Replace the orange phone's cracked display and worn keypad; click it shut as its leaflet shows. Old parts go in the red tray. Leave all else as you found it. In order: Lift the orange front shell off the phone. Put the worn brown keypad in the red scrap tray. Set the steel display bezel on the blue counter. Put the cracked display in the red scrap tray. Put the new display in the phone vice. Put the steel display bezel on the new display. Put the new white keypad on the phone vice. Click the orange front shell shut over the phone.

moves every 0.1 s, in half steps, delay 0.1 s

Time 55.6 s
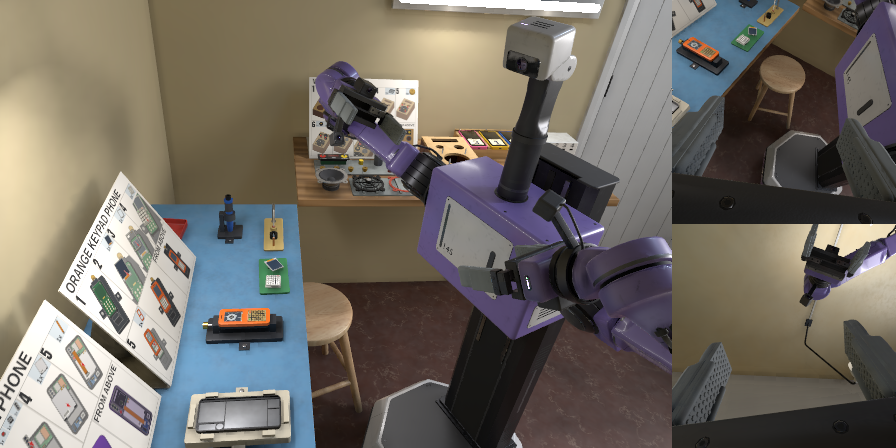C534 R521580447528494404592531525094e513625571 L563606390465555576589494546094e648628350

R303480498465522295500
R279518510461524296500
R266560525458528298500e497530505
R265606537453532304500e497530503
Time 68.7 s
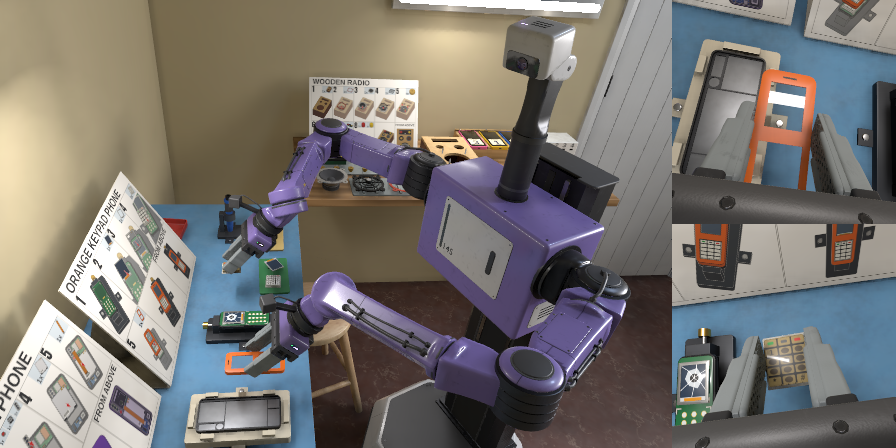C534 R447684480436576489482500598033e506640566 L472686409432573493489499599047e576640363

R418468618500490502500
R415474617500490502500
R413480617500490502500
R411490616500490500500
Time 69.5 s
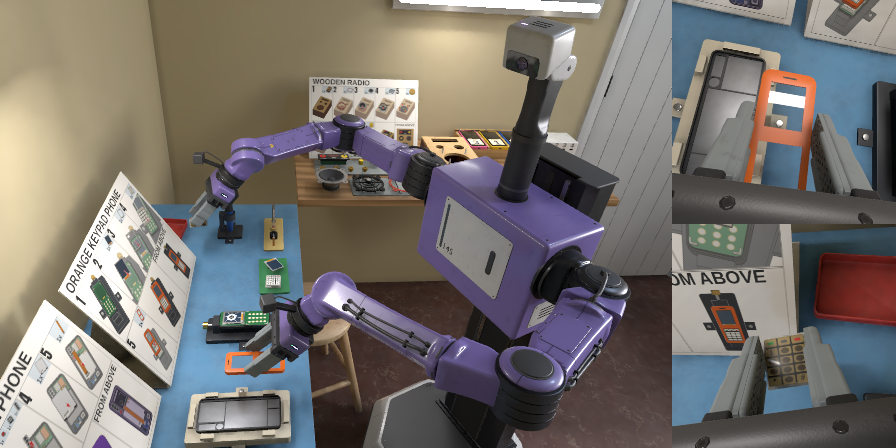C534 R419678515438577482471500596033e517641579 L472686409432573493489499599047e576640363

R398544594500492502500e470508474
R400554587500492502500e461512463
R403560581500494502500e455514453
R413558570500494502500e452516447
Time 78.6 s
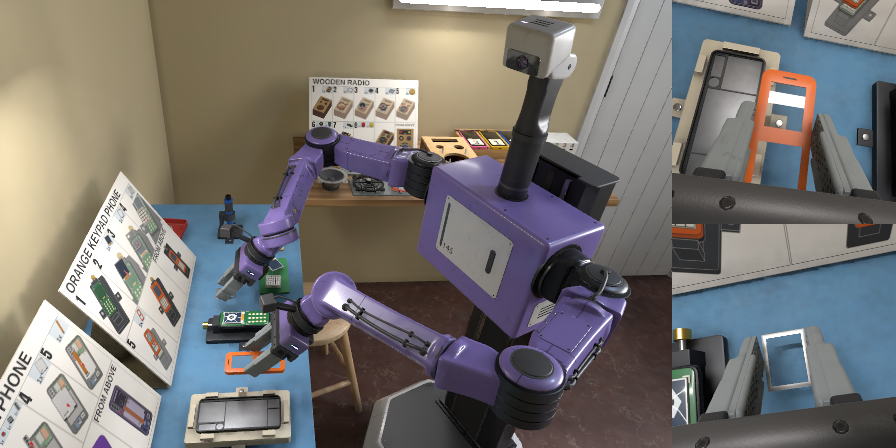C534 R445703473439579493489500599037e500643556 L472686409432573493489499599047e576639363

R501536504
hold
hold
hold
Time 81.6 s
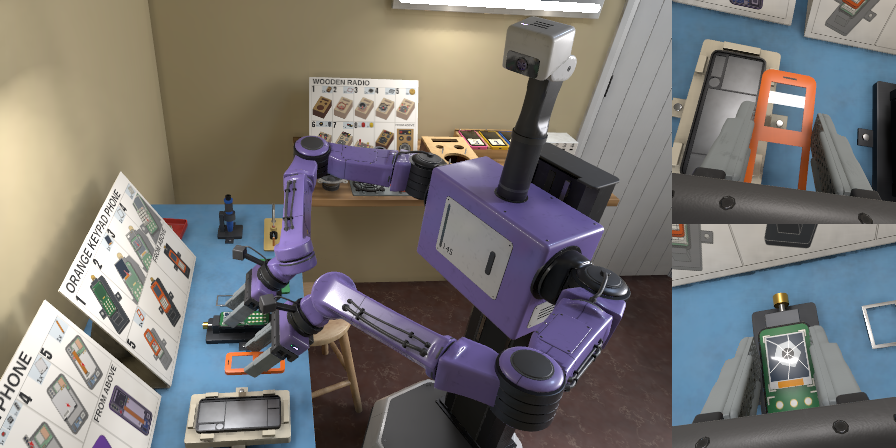C534 R454698449435576493489500599038e494641536 L472686409432573493489499599047e576640363

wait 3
R500492500
R501484504
R496472517
R490462537
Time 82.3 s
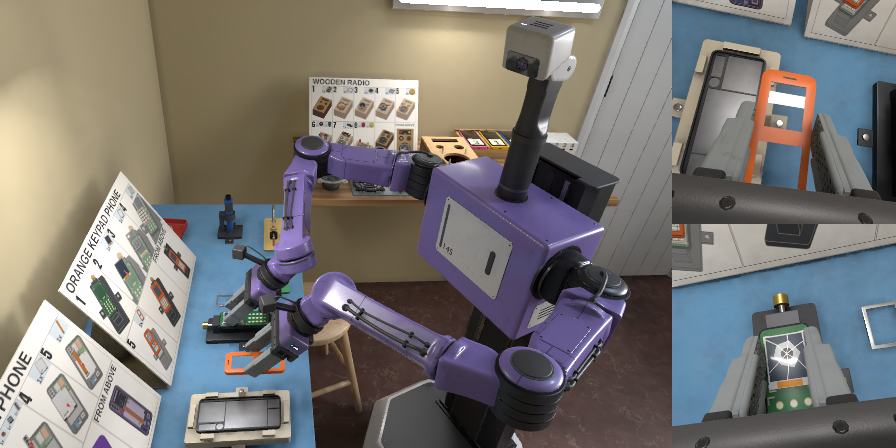C534 R454697450435576493489500599033e494641536 L472687409432573493489499599047e576640363

R478456568
R470456595500498500500
R463456619
R461458631500496500500
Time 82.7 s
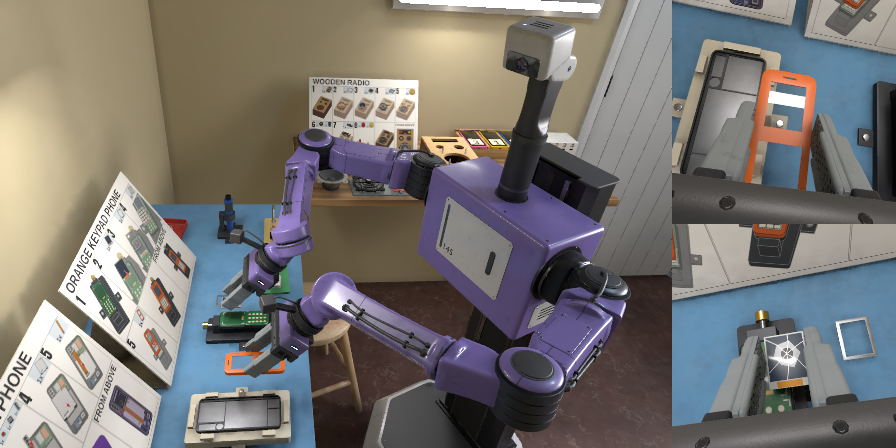C534 R451691458435576493489500599033e496638545 L472687409432573493489499599047e576640363

R458458636
R459458638500496500500
R457460639
R455462639500496500500
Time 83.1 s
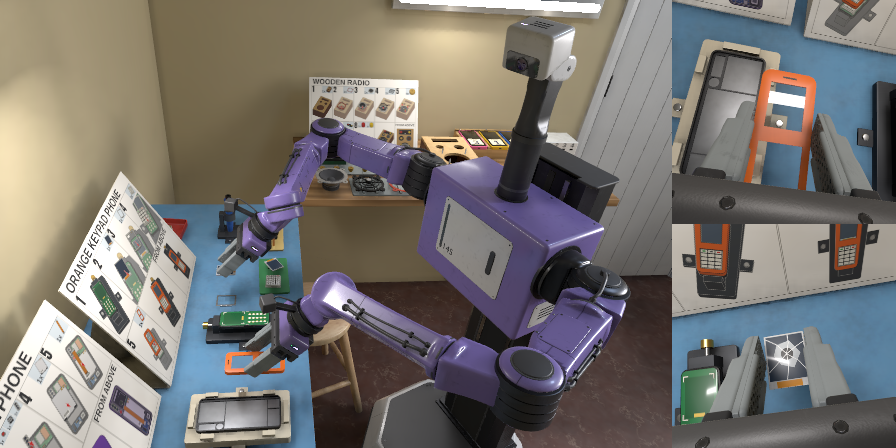C534 R445685478435576491487500599033e504638563 L472686409432573493489499599047e576640363

R449466638
R442472636500496500500
R431480632
R421490626500498500500
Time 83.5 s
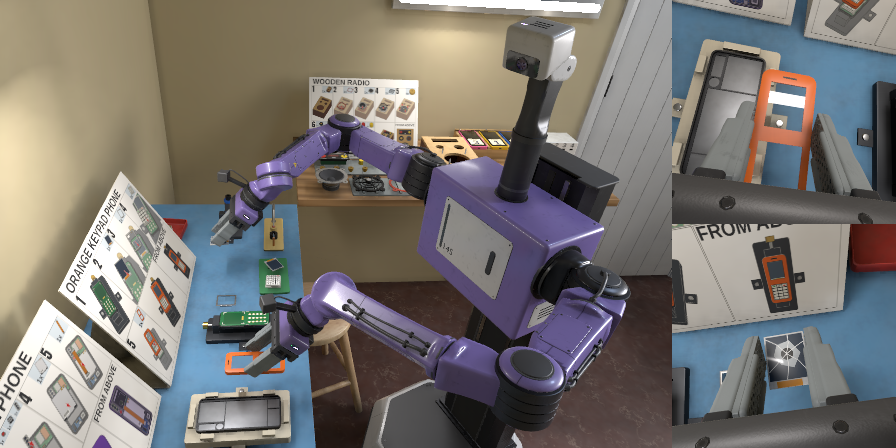C534 R437679499435576490484500599033e515640577 L472686409432573493489499599047e576640363

R406502613500498500500
R393514599500496502500
R382530579
R374544560500496502500
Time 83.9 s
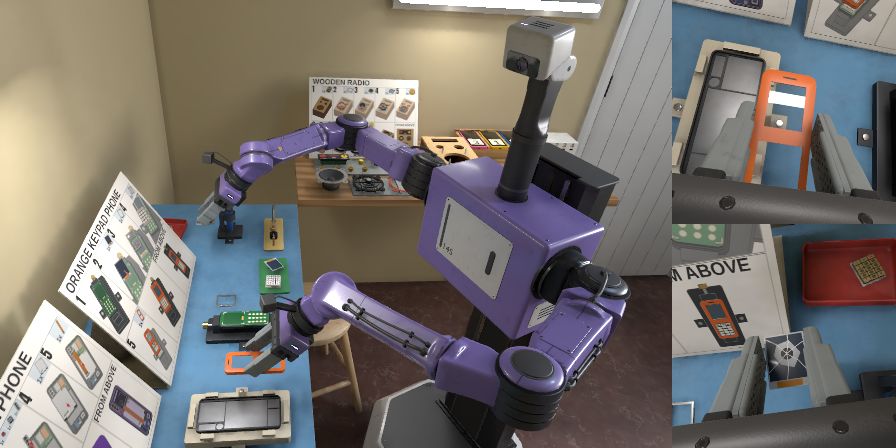C534 R423679517436576489483500598033e519642581 L472686409432573493489499599047e576640363

R373556544e441502445
R374562534e436506434
R387560525500498502500e437512430
R404558519e444514430
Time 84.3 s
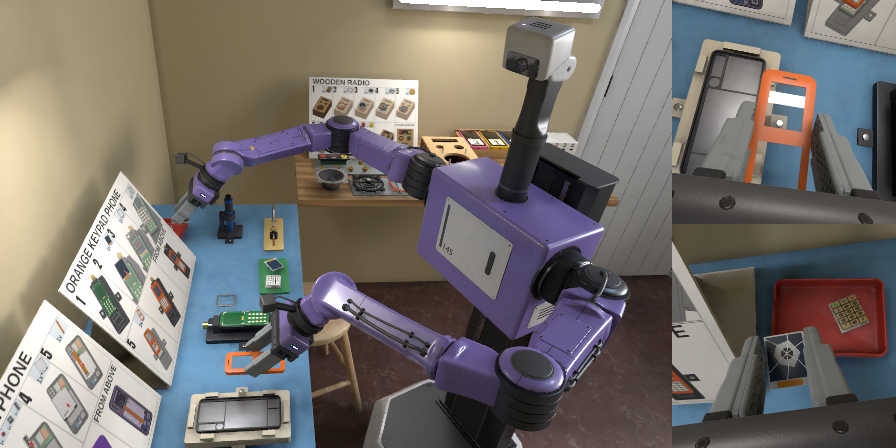C534 R404686526436576487481500598033e512641574 L472687409432573493489500599047e576640363

R431552513e457516444
R457546507e470518457
R476532501
R489518498
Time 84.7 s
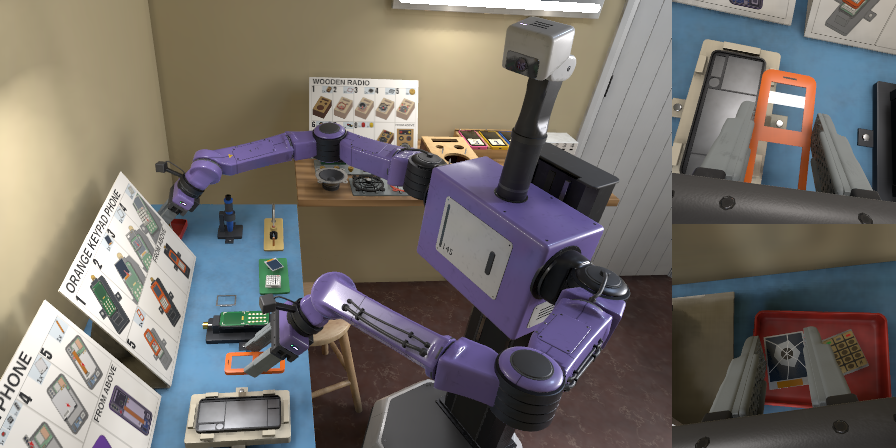C534 R391695529436576487480500598033e505643564 L472687409432573493489499599047e576640363

hold
hold
hold
hold
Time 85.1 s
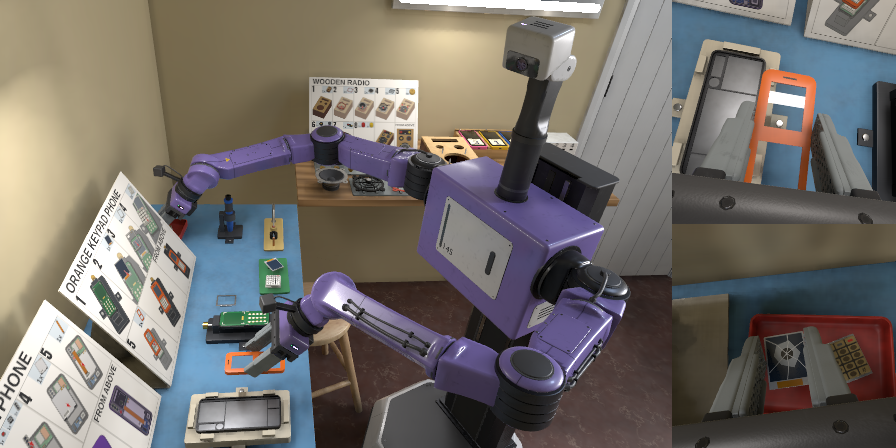C534 R390697528436575487480500598033e504644563 L472686409432573493489499599047e576640363

hold
hold
R502500498
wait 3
R500514500
R500530500
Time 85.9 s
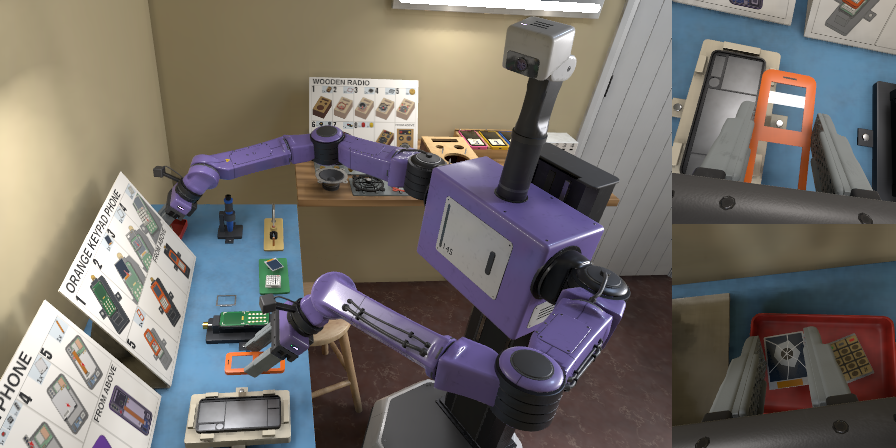C534 R390697528436575487480500598033e504644563 L472686409432573493489499599047e576640363

R500544500
R500550500
R502544500
R502538500500500502509
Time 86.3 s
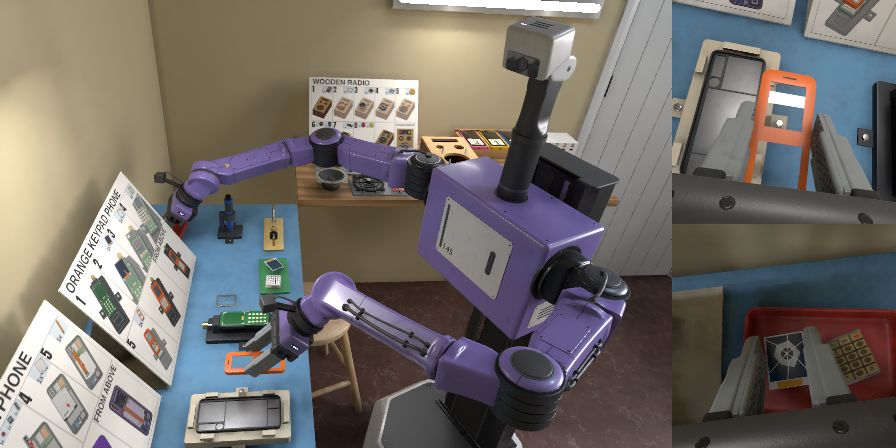C534 R390702528436575487480500598033e503646562 L472686409432573493489499599047e576640363

R502524500
hold
hold
hold
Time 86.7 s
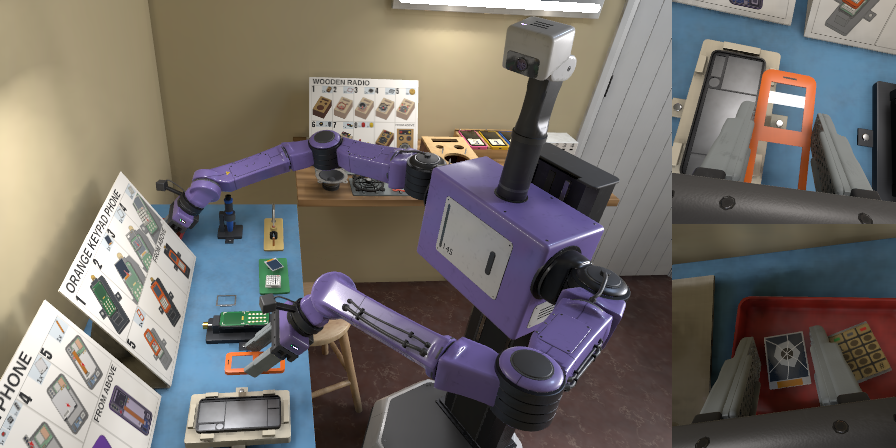C534 R390707528435575487480499598042e503648562 L472686409432573493489499599047e576640363

hold
hold
hold
R500498502
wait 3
R500498500500500500506
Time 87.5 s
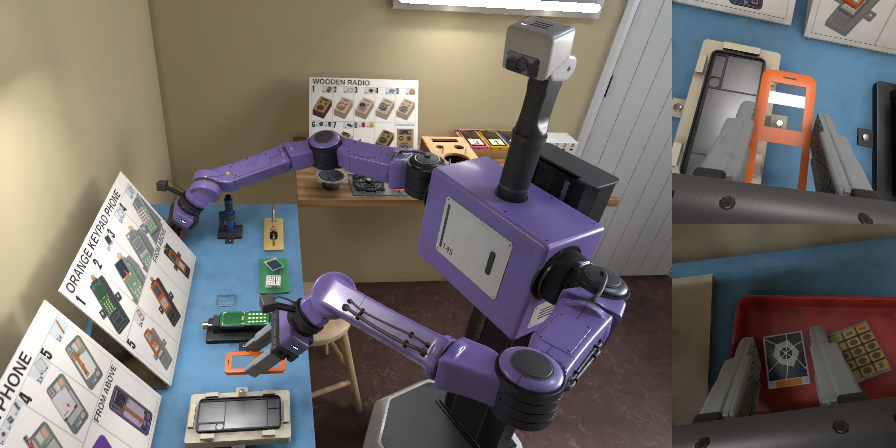C534 R390707528435575487480499598042e503648562 L472686409432573493489499599047e576640363

hold
hold
R500500500
R500496500
R500480500
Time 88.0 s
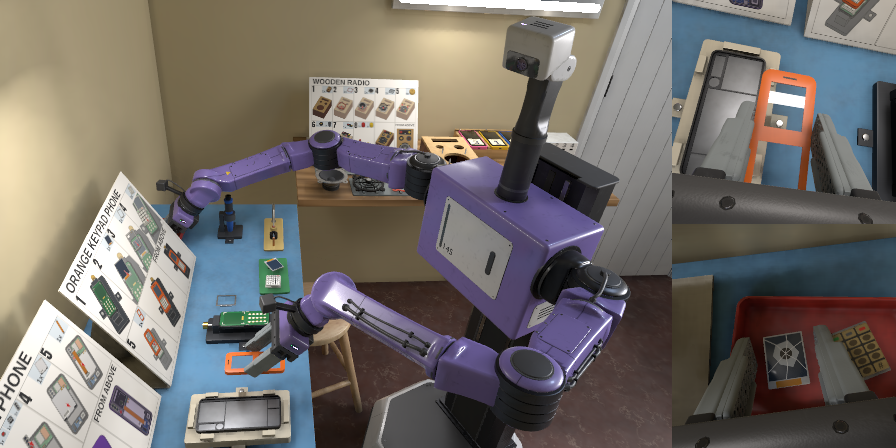C534 R390707528435575487480499598048e503648562 L472686409432573493489499599047e576640363

R504456499500496498500
R523432495501482494500
R548416487503464487500
R581418478508444480500
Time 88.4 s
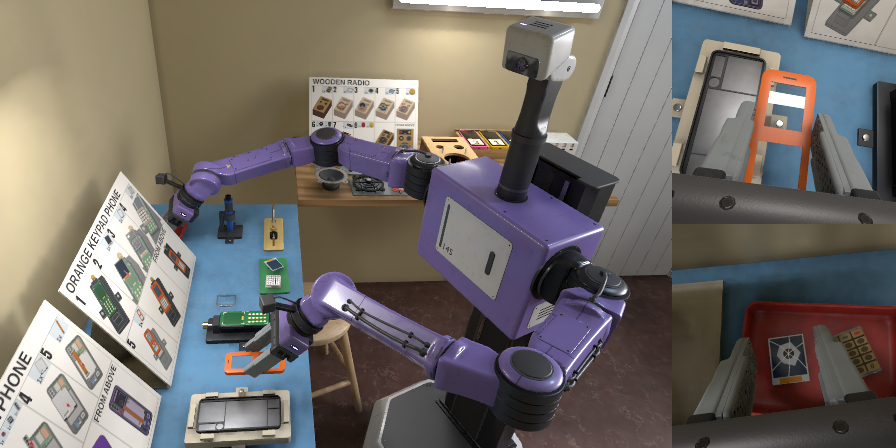C534 R391701528437576485476500597048e504646563 L472687409432573493489499599047e576640363

R609430472511426475500
R626448466514414472500
R632464465519408473500
R632476465521406475500
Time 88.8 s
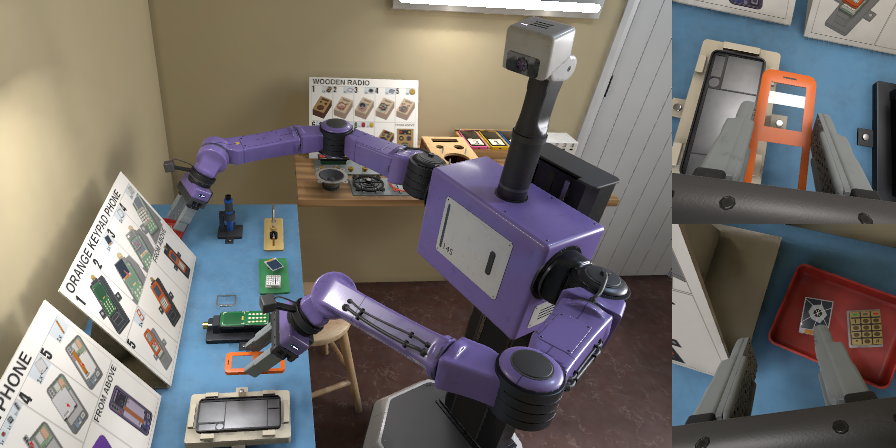C534 R404691525452583472448499585048e509642570 L472686409432573493489499599047e576640363

R630484465525404476500
R628490466528404477500
R626494466531404481500
R626500468531404485500
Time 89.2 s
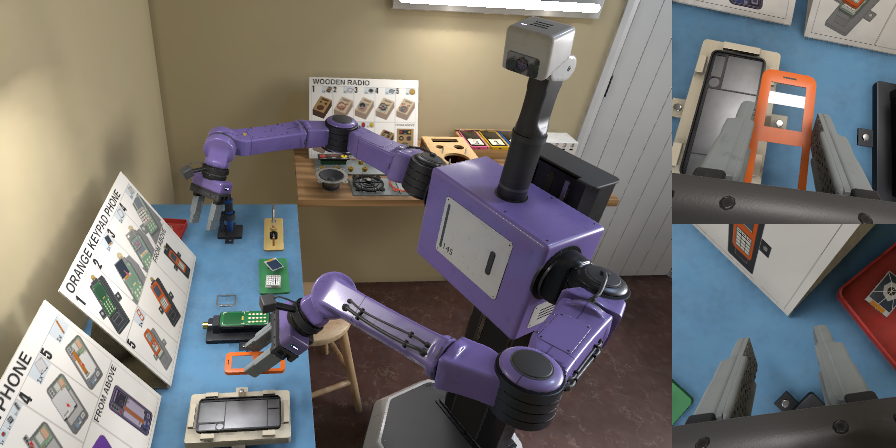C534 R426688519481592466410498544048e512640574 L472686409432573493489499599047e576640363

R626504468533404491500
R628510470534404495500
R632516469534406499500
R634522466533408503500
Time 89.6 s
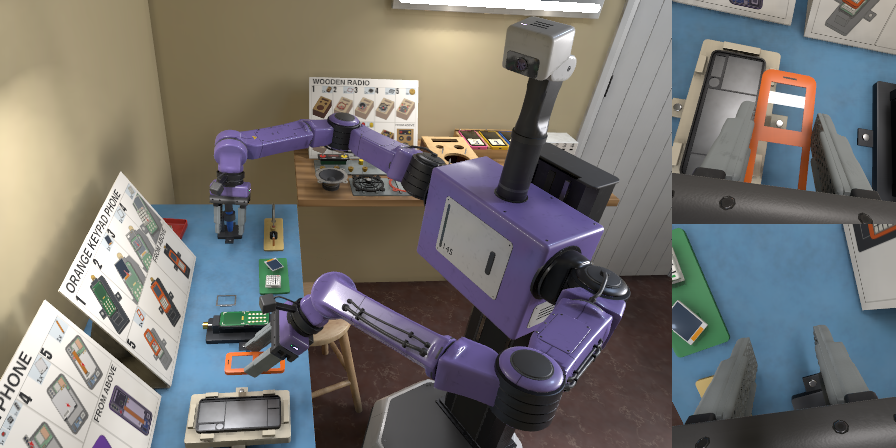C534 R446688514499598479400498495048e514639575 L472686409432573493489499599047e576640363

R634528466532414505500
R620536469526426507500
R603542475520440508500
R572546484513460505500
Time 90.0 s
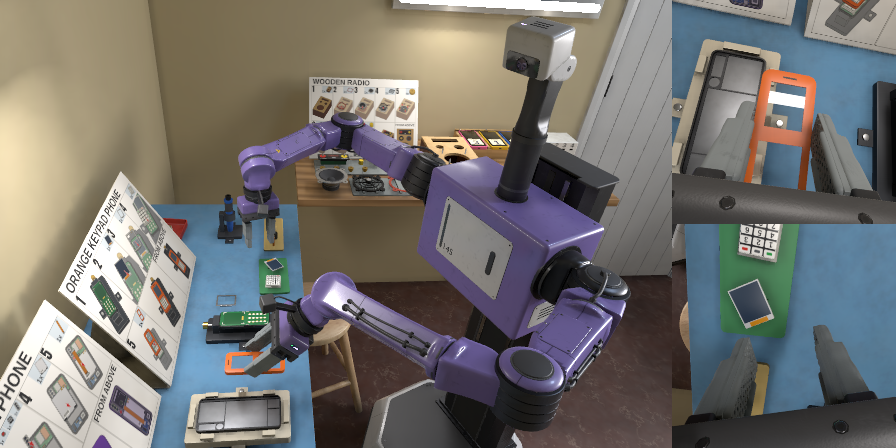C534 R465693509502600495412499453048e516639578 L472686409432573493489499599047e576640363

R545546490509476502500
R523534495
hold
R504508499500498500500
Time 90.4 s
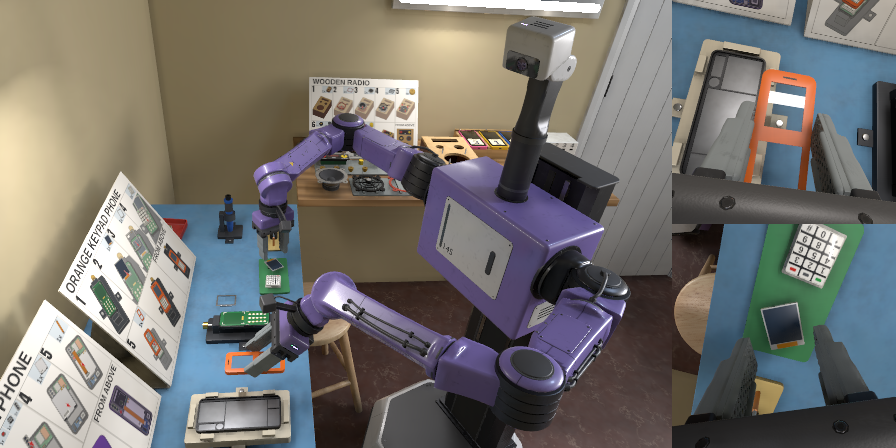C534 R472699508500600500419500441048e517641579 L472686409432573493489499599047e576640363

hold
hold
hold
R500518498500500500493
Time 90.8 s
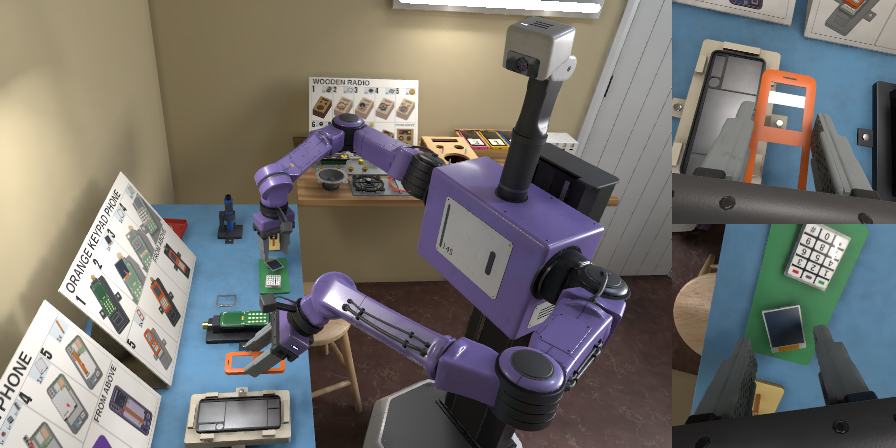C534 R473700508500600500419500441048e517641579 L472686409432573493489499599047e576640363

R500534498
R500546498
R500542498
R500530498
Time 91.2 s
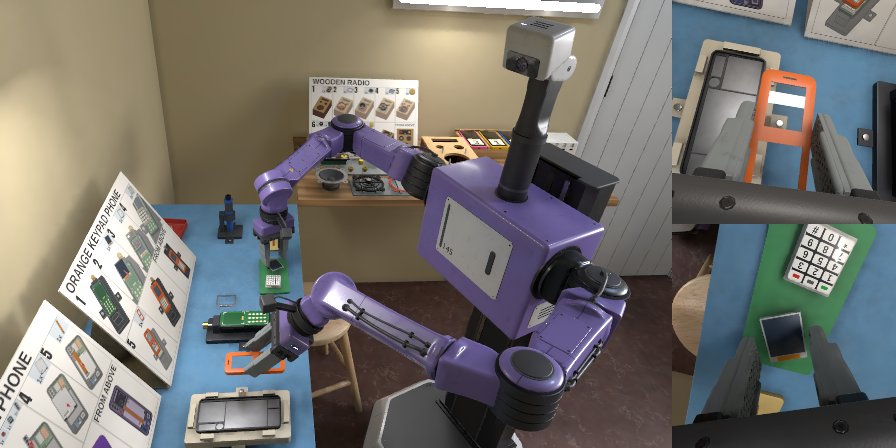C534 R473704508500600500419500441041e517641579 L472686409432573493489499599047e576640363

hold
hold
R502502500500500500490
hold
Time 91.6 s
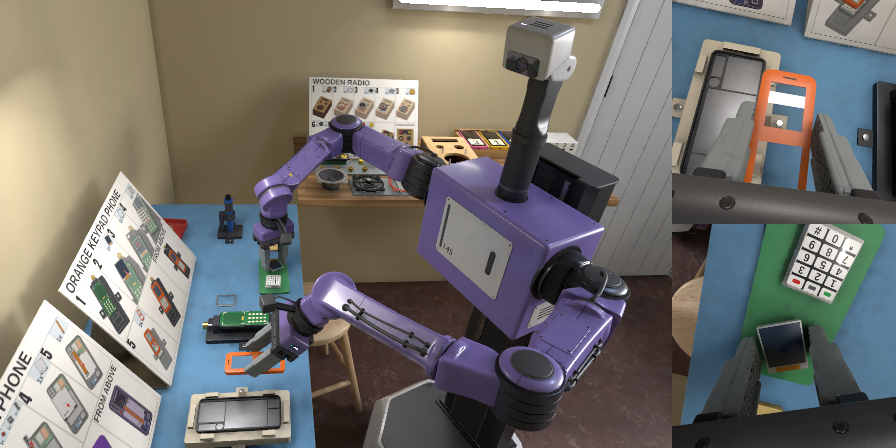C534 R473707507500600500419500441041e516642578 L472686409432573493489499599047e576640363

hold
hold
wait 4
R500492500
R498480500
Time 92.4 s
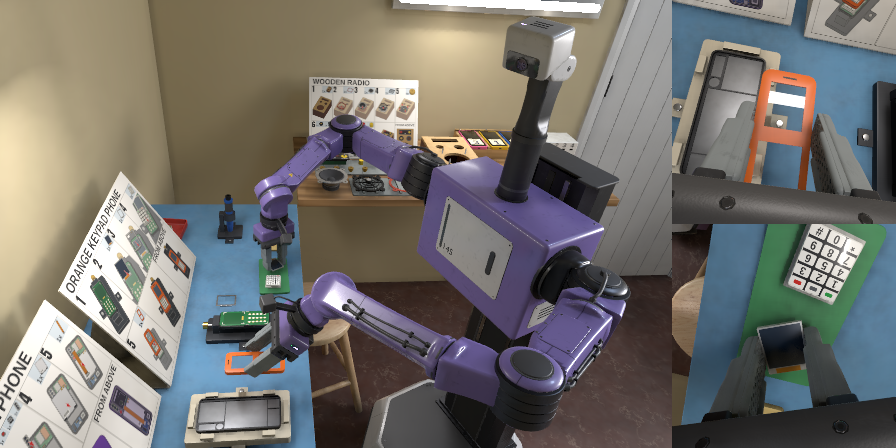C534 R473707507500600500419500441034e516642578 L472686409432573493489499599047e576640363

R498460498500502500500
R498440492500510500500
R492426471500534500500e480488482
R484420446500560500500
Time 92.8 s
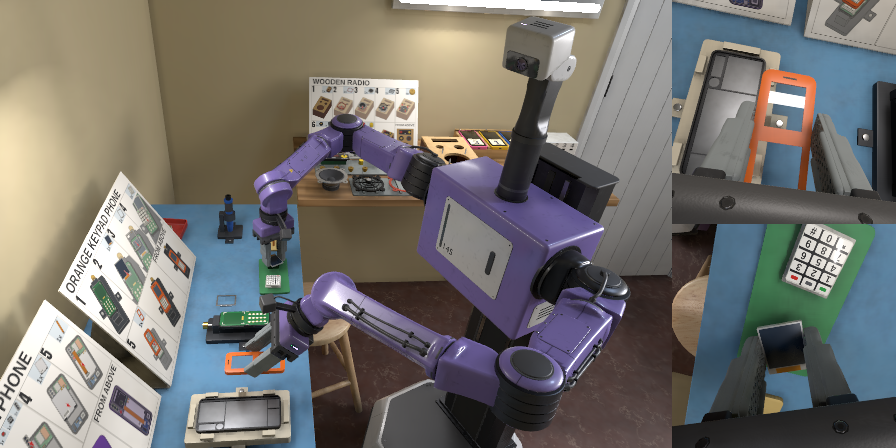C534 R472704507500600500419500441034e517641578 L472686409432573493489499599047e576640363

R479434423500580500500
R474450409500592500500
R473468404500598500500
R475480405500600500500
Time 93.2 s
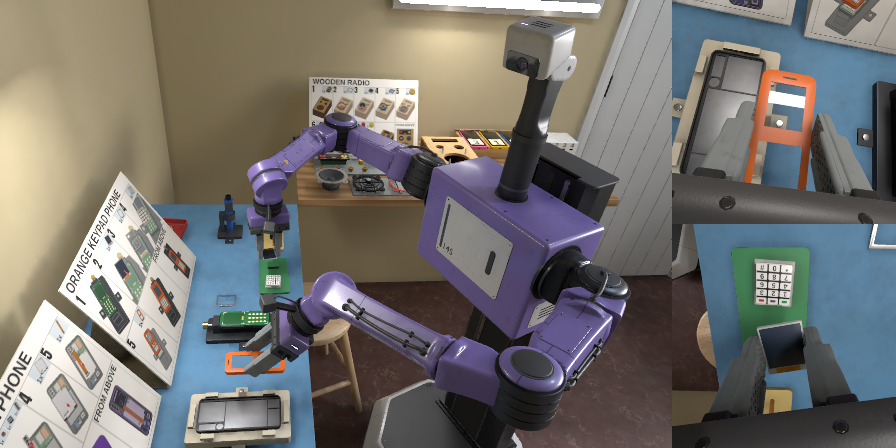C534 R470692498500600500403500474034e510638571 L472686409432573493489500599047e576640363

R475488407498600500500
R476492409498600500500
R474496409498602500500e458506419
R474500409500602500500
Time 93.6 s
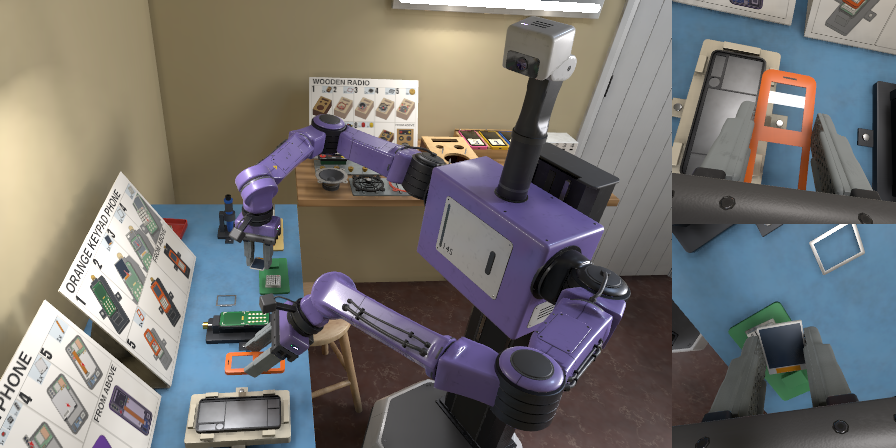C534 R466689483500600500404500527034e502635559 L472686409432573493489500599047e576640363

R474506408500602502500
R473510406500600502500
R472514402498600502500
R472520400498600502500
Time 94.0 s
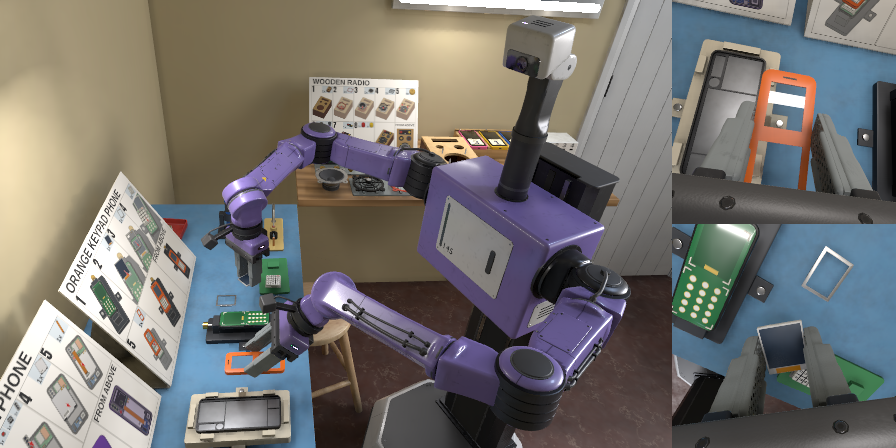C534 R462690469501600500431500573034e496636545 L472687409432573493489500599047e576639363

R473530404498592502500
R475540415498578502500
R480546439498554502500
R488544464498532502500
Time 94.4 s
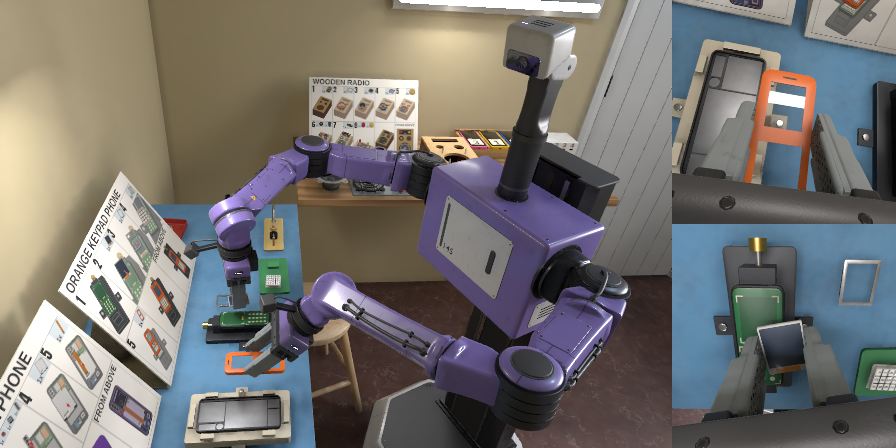C534 R458693456500600500470500595034e493639530 L472686409432573493489500599047e576639363

R494532483
R497518495500506500500
R500506498500502500500
R500502500
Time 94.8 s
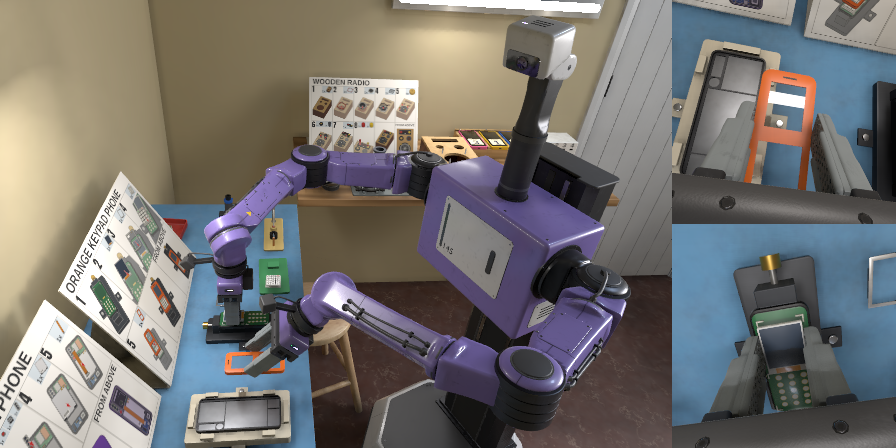C534 R456699450500600500488500599034e493642525 L472686409432573493489499599047e576639363

hold
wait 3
R498500500
R498502502
R498504502
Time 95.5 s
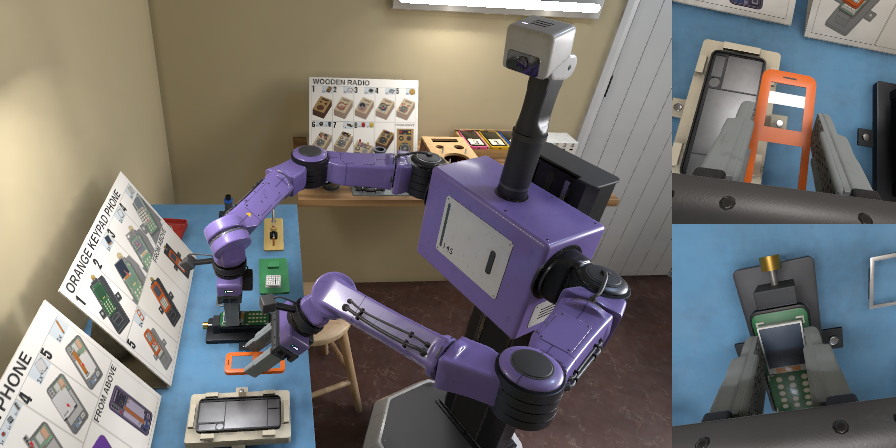C534 R456699450500600500489500599034e493642525 L472686409432573493489499599047e576639363

R500506500
R500506500
hold
hold
hold
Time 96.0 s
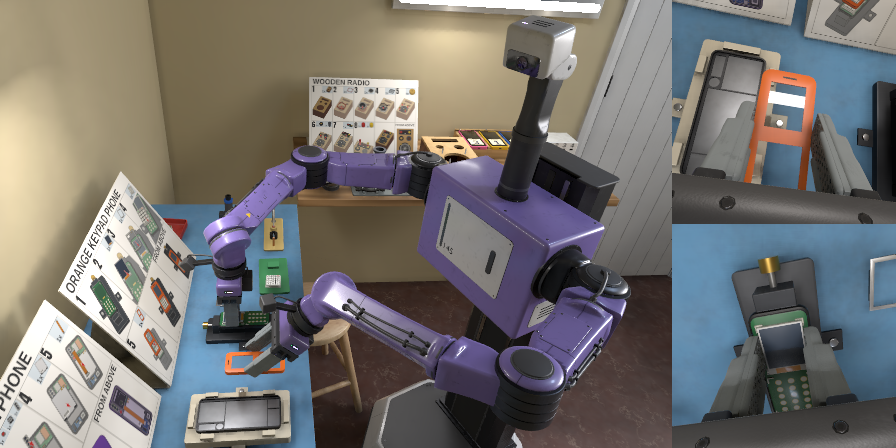C534 R456700450500600500489500599034e493643525 L472686409432573493489499599047e576639363

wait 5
R500500500
hold
R502498500500502500500
hold
hold
R500500500
R500504500
hold
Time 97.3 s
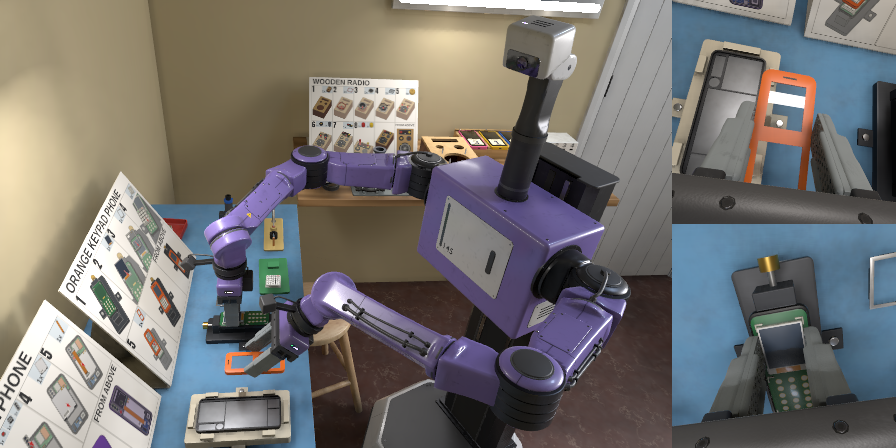C534 R456700450500600500490500599034e493643526 L472686409432573493489499599047e576639363

hold
hold
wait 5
R500500500500500500514
hold
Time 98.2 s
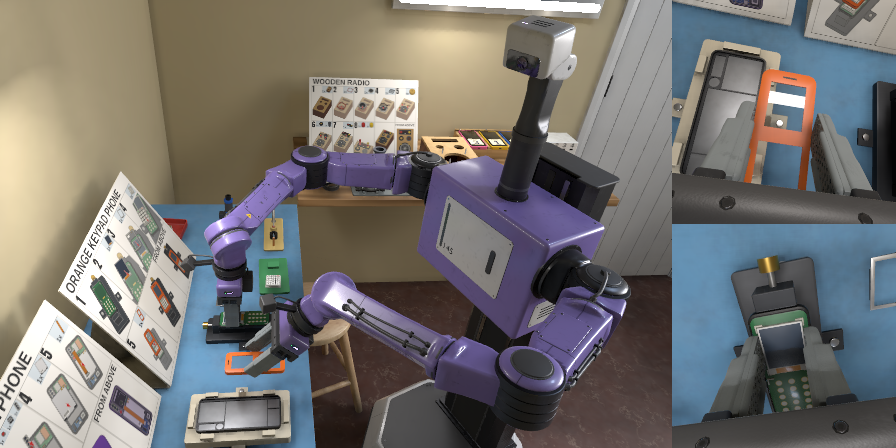C534 R456700450500600500490500599034e493643525 L472686409432573493489499599047e576639363

hold
hold
R500498502
R499482504498500502500
R496466509498500509500
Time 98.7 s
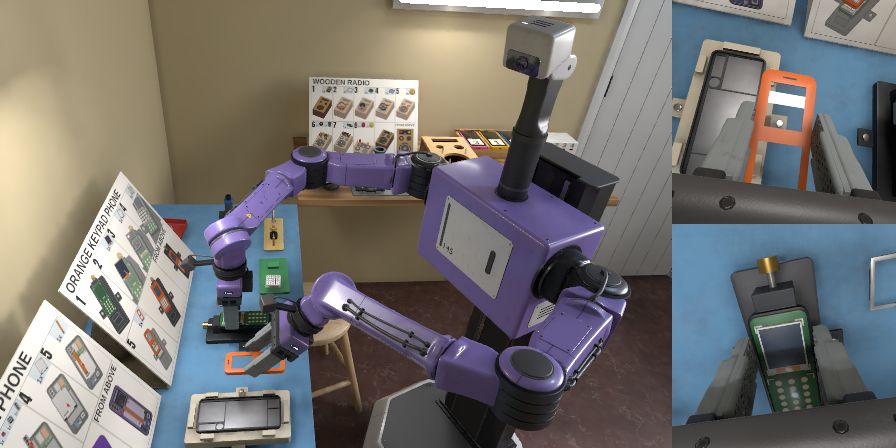C534 R456700450500600500490500599048e493643526 L472686409432573493489499599047e576639363

R487458525498500519500
R479460544497500531500
R474470557497500542500
R473480563496500546500
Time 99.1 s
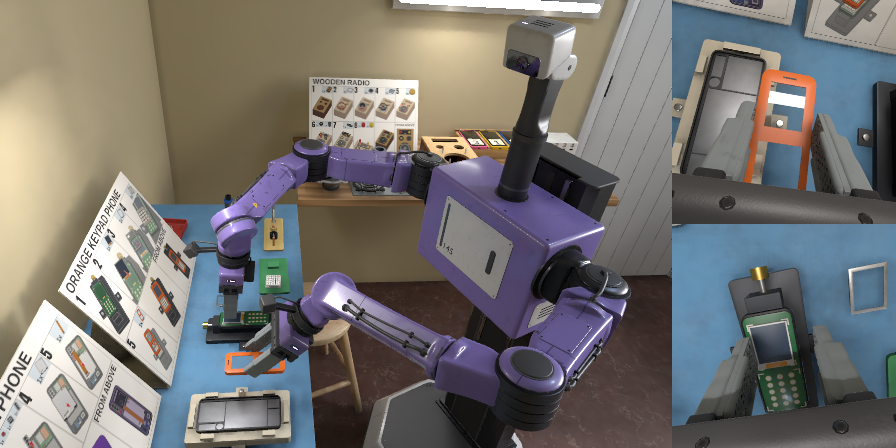C534 R454695454489599498490500599048e493640530 L472686409432573493489499599047e576639363

R473490561496500548500
R474496559496500548500
R472502559496500548500e523518579
R473510561496500548500
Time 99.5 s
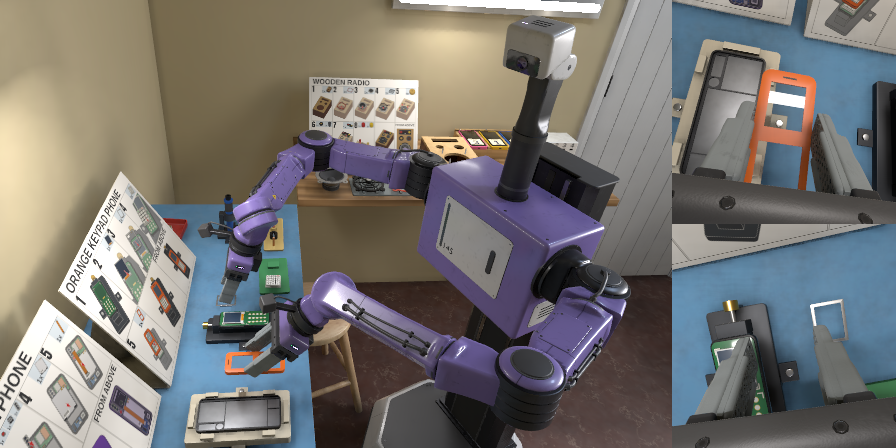C534 R449693463464593496490500599048e495640544 L472686409432573493489499599047e576639363

R474522559496500546500
R477532554495498544500
R484542538497498531500
R490542521
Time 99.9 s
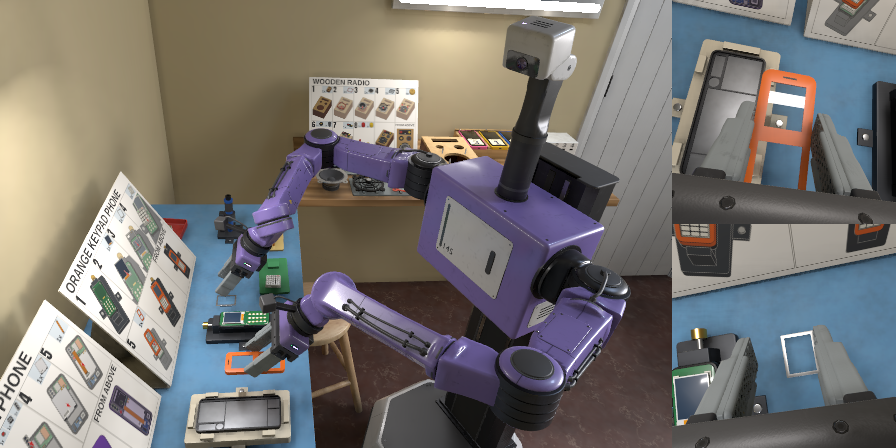C534 R445696472443582494489500599048e499643555 L472686409432573493489499599047e576639363

R496532509
hold
hold
hold
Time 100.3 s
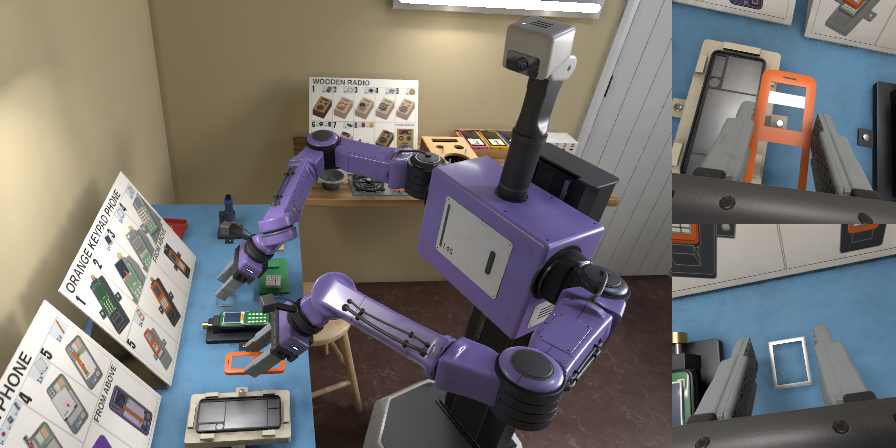C534 R444701474439579493489500599048e501646558 L472687409432573493489499599047e576639363

hold
R500518500500500500497
R500534500
R502546500
R502544500
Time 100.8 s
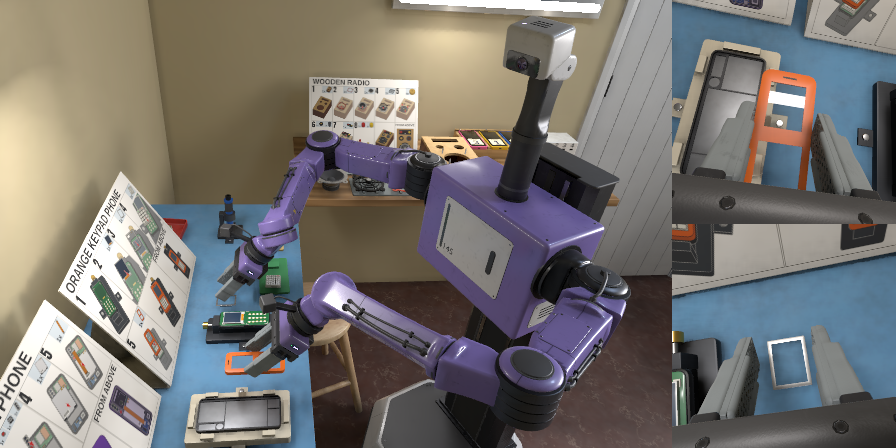C534 R444703474438579493489500599045e501646558 L472686409432573493489499599047e576639363

R502530500
R500516500
hold
R500502500500500500489
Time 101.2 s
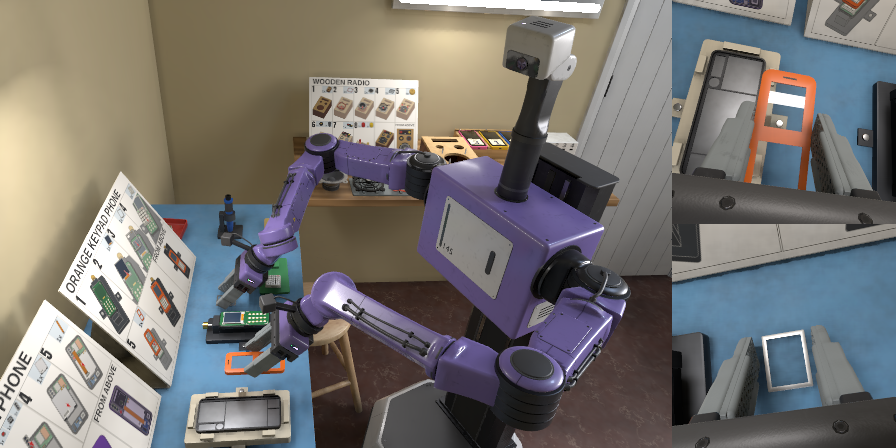C534 R444708474438579493489500599045e501648557 L472686409432573493489499599047e576639363

hold
hold
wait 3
R500492500
R500482500
